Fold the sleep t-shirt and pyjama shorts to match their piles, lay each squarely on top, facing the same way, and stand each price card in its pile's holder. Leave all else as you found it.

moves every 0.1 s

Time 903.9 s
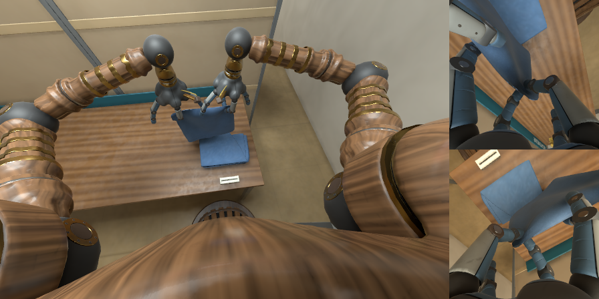C563 R500635375487599501463494593003t500486675i616500677m500509674r378500675e607581353 L447635366493600503537505407004t500512675i615500677m500489674r385500677e358585316

B493461500
B494468500
B495475500
B497483500
B498490500
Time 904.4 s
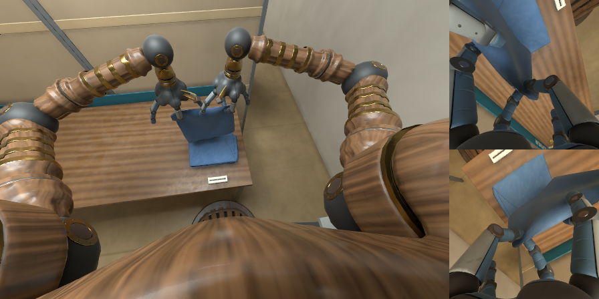C563 R499635375487599501463494593003t500486675i616500677m500509674r378500675e608581353 L446635366493600503537505407004t500512675i615500677m500489674r385500677e359585316

hold
hold
hold
hold
hold
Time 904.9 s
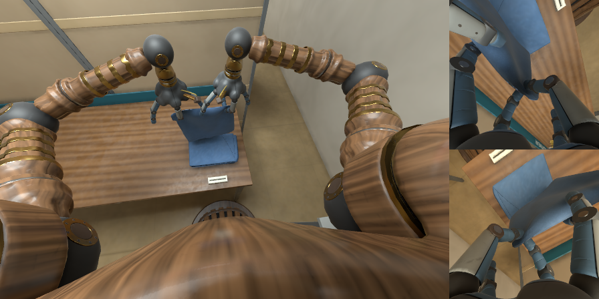C563 R500635375487599501463495593003t500486675i616500677m500509674r378500675e610581353 L447635366494600503537505407004t500512675i615500677m500489674r385500677e362585316

hold
hold
hold
hold
R500499502 L500499502e500494502
R500499506 L500499506e499488503
